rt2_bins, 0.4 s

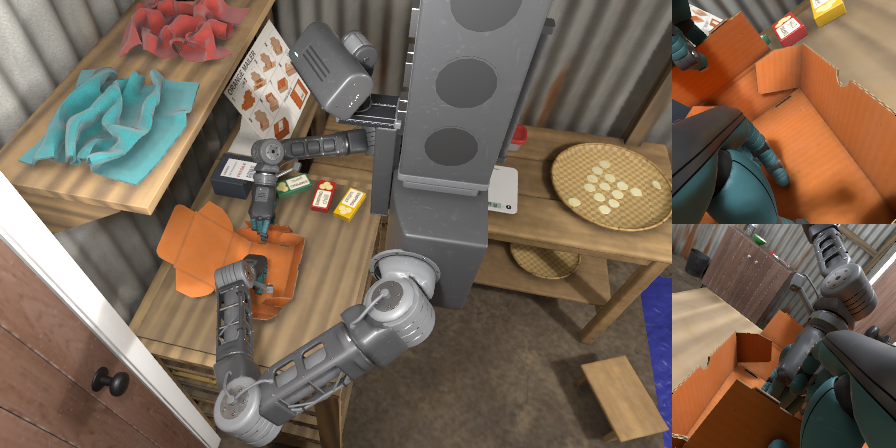R 414 -92 119, -1 23 -97, -5 97 23, 29, tips 16 17 106, 16 78 107, 6 44 74, -10 40 66. L 416 16 27, 0 0 -100, -5 100 0, 22, tips 17 -19 124, 16 -69 124, 6 -44 73, -10 -41 65. Base. Camera 65 652 1216, 12 -59 -80, -98 -19 -2

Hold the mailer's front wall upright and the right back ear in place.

0 130 85 141 124 127 128 177 128 128 128 128 128 128 128 128 128 128 128 128 128 128 128 128 128 128 196 128 128 128 128 128 128 128 128 128 128 128 128 128 128 128
